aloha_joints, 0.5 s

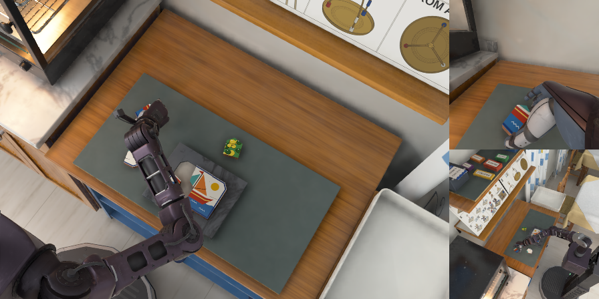R joints 51 24 -63 97 25 -63 89, 570 33 45, 12 53 -84, 98 -22 0, 49, tips 12 -3 104, 12 81 105, 5 37 63, -8 34 56, -18 33 50. Torso joints 657. Base. Camera 115 -467 1402, 33 17 -93, 53 -85 3
[0.883, 0.416, -1.093, 1.694, 0.432, -1.108, 1.553, 0.61, 0.012, -0.003, 0.104, 0.012, 0.081, 0.105, 0.005, 0.037, 0.063, -0.008, 0.034, 0.056, -0.018, 0.033, 0.050, 0.657, 0.000, 0.000, 0.000]

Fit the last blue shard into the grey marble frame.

[0.856, 0.390, -1.102, 1.646, 0.395, -1.068, 1.555, 0.46, 0.012, 0.006, 0.105, 0.013, 0.074, 0.106, 0.005, 0.037, 0.063, -0.008, 0.034, 0.056, -0.018, 0.033, 0.050, 0.657, 0.000, 0.000, 0.000]
